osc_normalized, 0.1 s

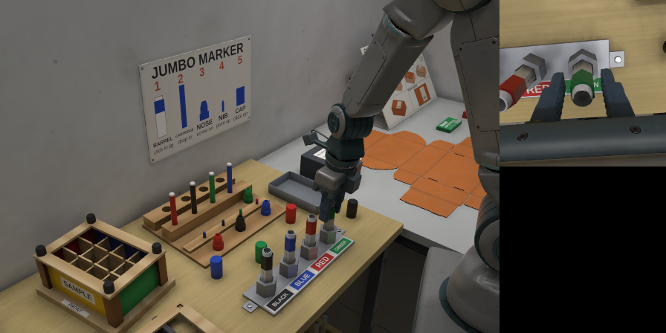R 380 -153 76, 10 -3 -99, -30 -95 -1, 36. Camera 204 667 652, 36 -79 -49, -91 -41 0

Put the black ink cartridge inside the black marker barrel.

[0.000, 0.000, 0.032, 0.000, 0.000, 0.000, 0.34]
